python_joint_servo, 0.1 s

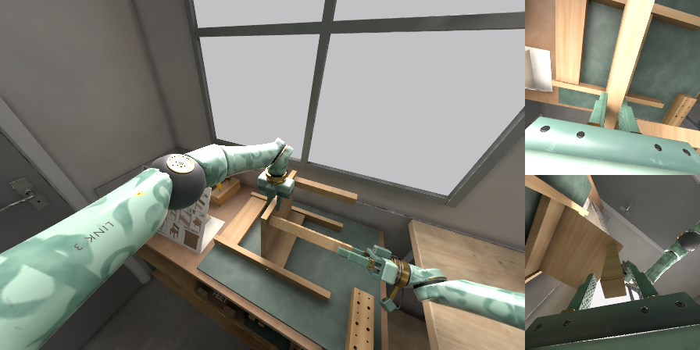R joints 54 65 -100 95 15 56 52, 415 -206 259, 41 91 1, -68 30 67, 60. L joints 93 -10 -117 37 -94 89 -6, 561 -11 275, 0 1 -100, -41 -91 0, 20. Torso joints 451. Base. Head 3 36. Camera 121 5 733, 80 5 -59, 6 -100 0
right.servo_j([0.947, 1.136, -1.746, 1.658, 0.268, 0.971, 0.909])
right.gripper.move(0.060)
left.servo_j([1.627, -0.175, -2.047, 0.645, -1.632, 1.551, -0.113])
left.gripper.move(0.020)
torso.move(0.451)
base.move(0.000, 0.000, 0.000)
head.move(0.059, 0.635)

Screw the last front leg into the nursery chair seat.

right.servo_j([1.024, 1.130, -1.847, 1.661, 0.323, 0.989, 1.373])
left.servo_j([1.626, -0.175, -2.046, 0.645, -1.630, 1.552, -0.118])
left.gripper.move(0.000)
